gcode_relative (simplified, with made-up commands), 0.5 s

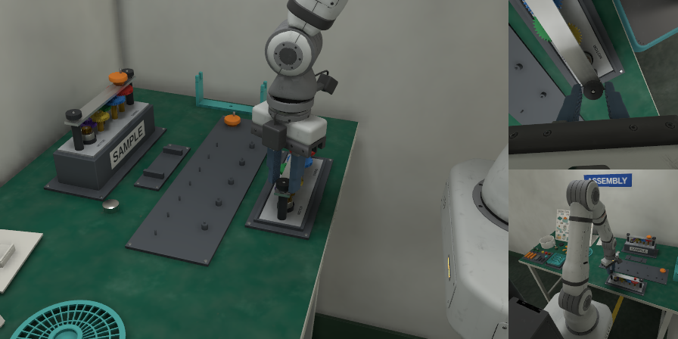R 427 -11 83, 0 0 -100, -90 44 0, 31. Base. Camera 307 709 568, 19 -82 -54, -97 -25 3

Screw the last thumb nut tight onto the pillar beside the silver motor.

G91 G1 X-0.1 Y0.1 Z-0.6 A0.1 B0.1 C59.8 S31.4
